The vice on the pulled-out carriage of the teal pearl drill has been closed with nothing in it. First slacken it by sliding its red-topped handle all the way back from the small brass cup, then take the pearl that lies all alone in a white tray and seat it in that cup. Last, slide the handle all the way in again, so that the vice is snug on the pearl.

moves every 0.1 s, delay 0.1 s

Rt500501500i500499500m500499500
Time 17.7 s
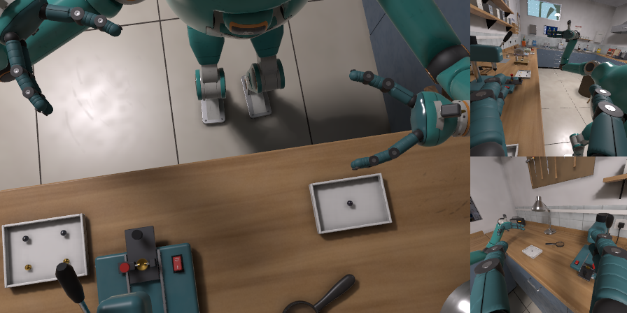C579 R446646313576507435435506424126t500425646i512574647m488574647e381714345 L555671300400507501501494600126t500575645i512426647m488426647e622724346

R500504496500501501500t500509500i500491500m500491500
R501509490501502502500t500512500i500488500m500488500
R502516483502503504500t500511500i500489500m500489500
R502521478502505506500t500508499i500490499m500490499
R502526473503506508500t500507500i500489500m500489500
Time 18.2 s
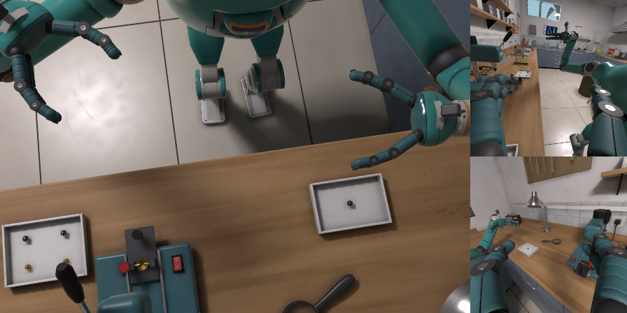C579 R446651307573511433432505427107t500437646i512561647m488561647e382716345 L555671300400507501501494600126t500575645i512426647m488426647e622724346

R502530469504508509500t500506500i500489500m500489500
R502532466504510511500t500506500i500488500m500488500
R503533465505511512500t500507500i500489500m500489500
R503532466505511513500t500508500i500489500m500489500
R503531467505511513500t500508500i500488500m500488500
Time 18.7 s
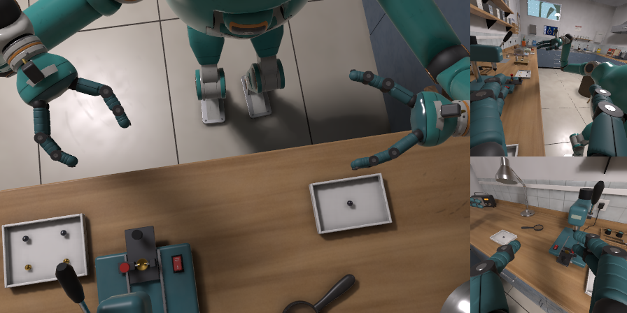C579 R447668289557530423420496440081t500447646i512545647m488545647e380716348 L555671300400507501501494600126t500575645i512426647m488426647e622724346

R502531467505512513500t500508500i500488500m500488500
R502532466505512513500t500509500i500488500m500488500
R504532465505511513500t500509500i500488500m500488500
R504532464504511512500t500510500i500495500m500495500e501465489
R503532465504510511500t500512500i500494500m500494500e505469485
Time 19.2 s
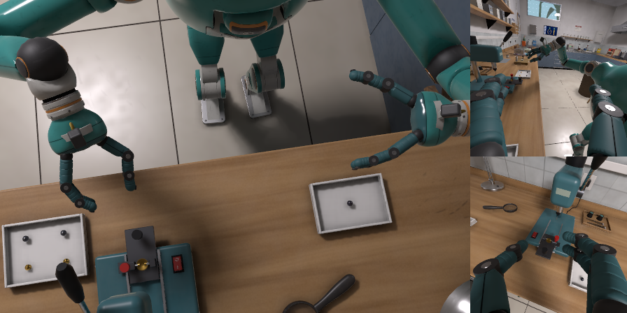C579 R448687269530549418413480456052t500459646i512528647m488528647e377703348 L555671300400507501501494600126t500575645i512426647m488426647e622724346

R503531468503509510500t500512500e510481479
R504528471503507508500t500502500i500498500m500498500
R504525474502506507500t500507498i500493498m500493498
R503520478501504505500t500505500i500499500m500499500
R503518482t500508499i500496499m500496499
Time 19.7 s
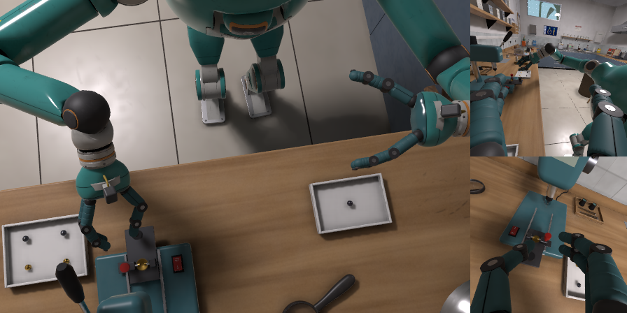C579 R449703253509557418411467467034t500471645i512522646m488522646e383696336 L555671300400507501501494600126t500575645i512426647m488426647e622724346

R502514486t500511497i500494498m500494498
R501511490t500501500i500502500m500502500
R500506494t500498501
R501503498t500495502
hold
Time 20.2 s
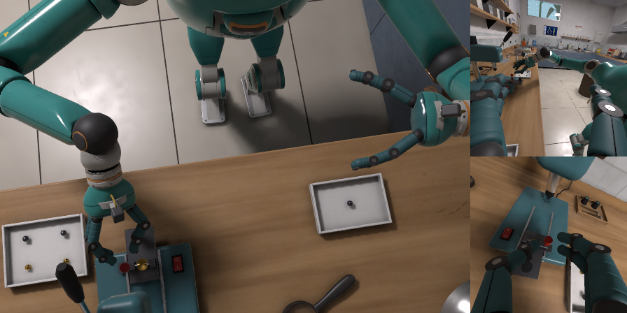C579 R450709247509557418411467467029t500477645i512522646m488522646e386701333 L555671300400507501501494600126t500575645i512426647m488426647e622724346

R500500500
Rt500501500
R500504497t500502499i500499500m500499500
R500510492t500507498i500495499m500495499
R500514488t500502499i500499500m500499500
R501515486500501500500t500507498i500495499m500495499
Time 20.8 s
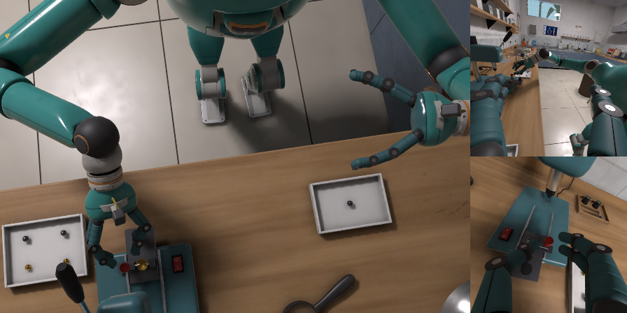C579 R450711245509557418411467467028t500478645i512523646m488523646e386702332 L555671300400507501501494600126t500575645i512426647m488426647e622724346

R501514488t500498501i500501501m500501501
R500510491t500503500i500497500m500497500
R500506495t500497502i500501501m500501501
R500502498t500503499i500497499m500497499
Rt500498501i500501500m500501500
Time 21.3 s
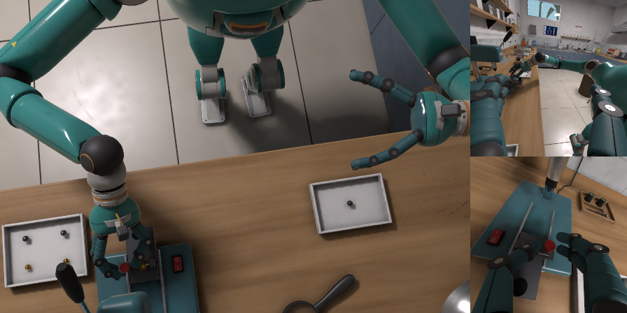C579 R450717240508557418411467468022t500481645i512520646m488520646e389706330 L555671300400507501501494600126t500575645i512426647m488426647e622724346

R500500500t500499500i500500501m500500501
Rt500503501i500497501m500497501
hold
Ri500494500m500494500
Rt500505500i500494500m500494500
Ri500494500m500494500
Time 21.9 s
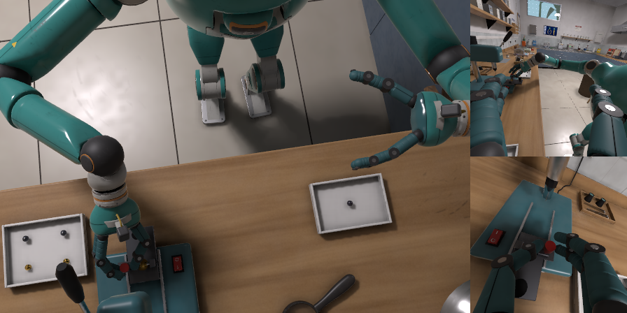C579 R450717240508557418411467468015t500484645i512516647m488516647e389706330 L555671300400507501501494600126t500575645i512426647m488426647e622724346

Rt500503499i500498499m500497499
Rt500507496i500496497m500493496
Rt500510495i500494497m500491496
R498500500t500509496i500495498
R494499500t500510496i500496498m500490496
R491499499t500511495i500497498m500489495
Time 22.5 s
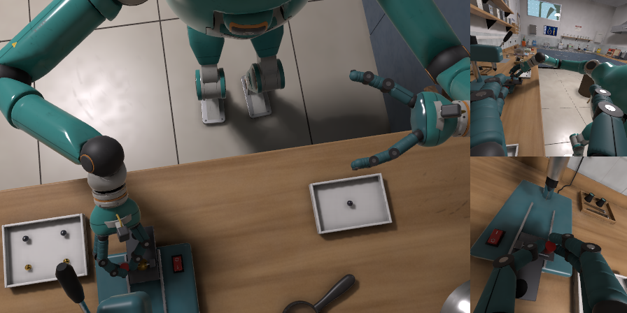C579 R450718240508557418411467468007t500487644i512508644m488515647e389706330 L555671300400507501501494600126t500575645i512426647m488426647e622724346

R488500498t500514494i500497499
R486500498t500515493i500498499m500492497
R485501498m500494498
R490500499m500492497
hold
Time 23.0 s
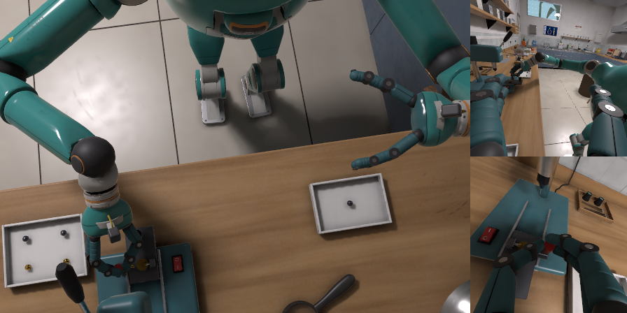C579 R446717239509557418411468468006t500485645i512504642m488513646e387705333 L555671300400507501501494600126t500575645i512426647m488426647e622724346

hold
hold
hold
Rm500493498 Le511491508
Le521483515
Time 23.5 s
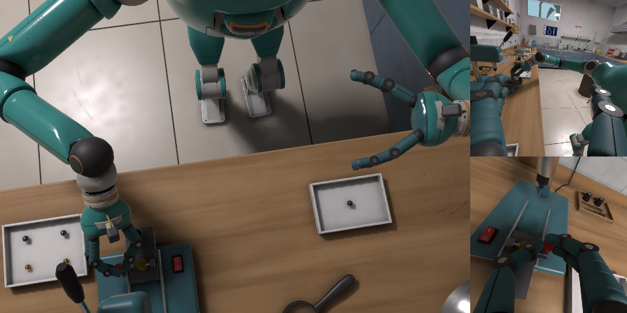C579 R446717239509557418411468468006t500485645i512504642m488512645e386705333 L555671300400507501501494600126t500575645i512426647m488426647e622724346

Le523480516
L499501500e521479515
Le519478514
Le516477513
L499500500e510484509
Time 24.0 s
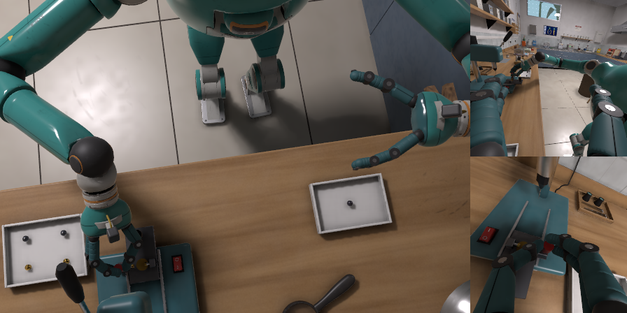C579 R446717239509557418411468468006t500485645i512504642m488512646e386705333 L555671300400507501501495600126t500575645i512426647m488426647e633713354

hold
hold
Rm500494498
hold
Rt500514494m500495498 L499500500t500497500i500503500m500503500
R497500500t500506498m500498499 L502505497499499498500t500489500i500511500m500511500
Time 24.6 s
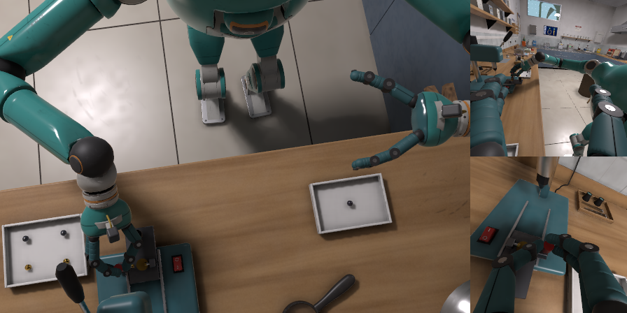C579 R446717239509557418411468468007t500485645i512504642m488512646e386705333 L555671300400507501501495600126t500575645i512426647m488426647e636709356

R501500500t500499500m500501500 L506512492498499496500t500488500i500512500m500512500
R502500500t500498500i500502500m500502500 L510520487497498493500t500489500i500511500m500511500
Rt500499500i500501500m500499500 L512526484496497489500t500492500i500511500m500511500
R501497504t500499500i500502500m500500499 L515529483495496486500t500494500i500511500m500511500
R499493508t500496500i500505501m500503500 L516529482493495485500t500495500i500511500m500511500
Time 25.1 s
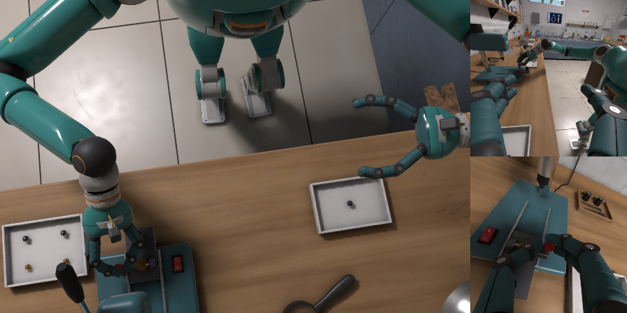C579 R447717239508557418411467468010t500483645i512505642m488515646e387705332 L560682293402520497497500600100t500560646i512443647m488443647e636709356

R497489513t500495500i500512503m500507500 L516529482493495484500t500494500i500511500m500511500
R495486515t500495500i500513503 L515529482493495484500t500493500i500511500m500511500
R493486514i500511503 L515529483493495484500t500492500i500511500m500511500
R492488512i500507502 L515529483493495484500t500492500i500511500m500511500e504491503
R493490509i500504501 L512530483493495484500t500491500i500512500m500512500
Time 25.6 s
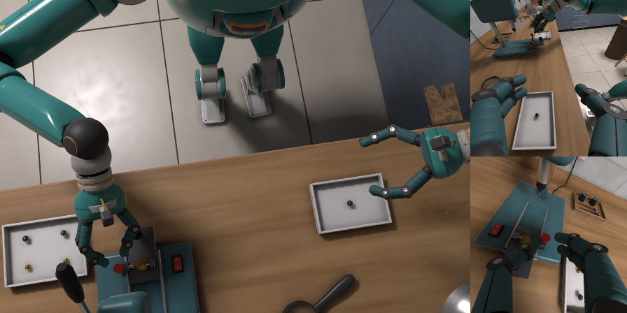C579 R444711246508557418411467468025t500478645i512518645m488521646e383700336 L569699283413546483490516598075t500550646i512459647m488459647e637705357

R494493507i500503501 L509533483493495484500t500491500i500512500m500512500
R496496503 L504534485494496486500t500491500i500512500m500512500
L499533488495496488500t500490500i500513500m500513500
L496529491496497492500t500489500i500506500m500506500
L495524494498498495500t500488500i500506500m500506500
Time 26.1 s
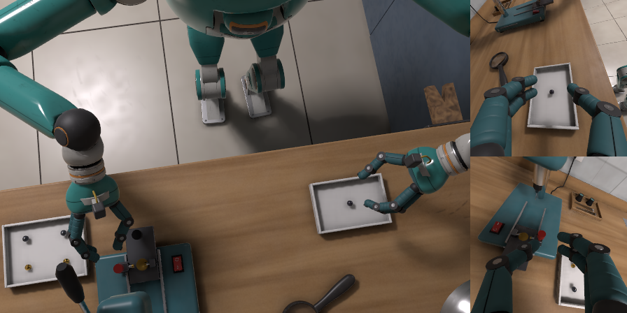C579 R442708249508557418411467468027t500477645i512522647m488522646e381696340 L571717275429564471488530595044t500537646i512476647m488476647e638705357

L494518496t500487500
L495513497t500497499i500504499m500504499
L497508498t500492497i500507498m500507498
Lt500497499i500501499m500501499
R500500501 Lt500492498i500503499m500503499
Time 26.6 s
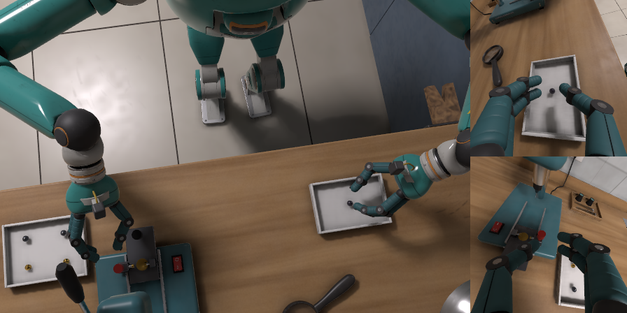C579 R442708249508557418411467468028t500477645i512522647m488522646e381696340 L569725273431566469488531594024t500524645i512483646m488483646e637708357

Lt500490497i500505498m500505498
L500500500t500501501i500500501m500500501
L498504499t500503502i500498501m500498501
L495510497t500498500i500502500m500502500
L495513497t500501501i500499501m500499501
